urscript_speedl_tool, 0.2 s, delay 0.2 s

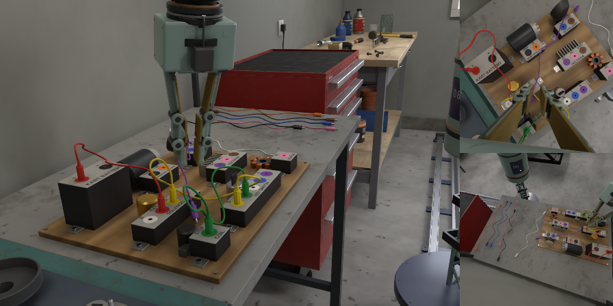R -85 267 745, -11 99 12, 93 7 35, 19. Base. Camera 397, -2 34 94, 100 5 0

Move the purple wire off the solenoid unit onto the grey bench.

speedl(in_tool([0.027, -0.012, 0.075, -0.13, -0.20, 0.32]), a=5)
rq_move(227)
set_base([0.000, 0.000, 0.00])
